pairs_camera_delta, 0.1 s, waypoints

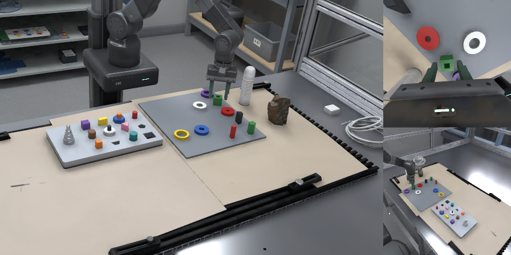R 104 -125 1796, -10 84 54, -99 -10 -4, 49. Base. Camera 1732, 10 -84 -54

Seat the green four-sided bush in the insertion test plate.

position x=-1 y=+1 z=+0 rotation rx=+0.2 ry=+0.0 rz=+0.1 grip=-40 | base forward=+0 left=+0 turn_left=+0.0
